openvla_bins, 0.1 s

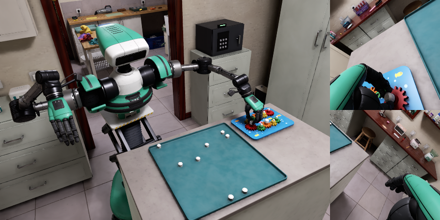R -354 84 901, 7 85 52, 50 43 -76, 96, tips 15 -12 123, 21 106 124, 4 106 125, -13 107 122, -28 104 102. L 459 57 1247, 7 85 52, -64 -36 68, 13, tips 14 -30 124, 24 -59 125, 6 -58 126, -10 -42 57, -22 -41 52. Base. Camera 1665, -7 -85 -52

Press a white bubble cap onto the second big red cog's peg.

128 128 128 128 128 128 255 128 128 128 128 128 128 128 128 128 128 128 128 128 128 128 128 129 128 128 128 128 1 129 122 125 127 131 127 127 131 126 128 128 128 128 128 128 128 128 128
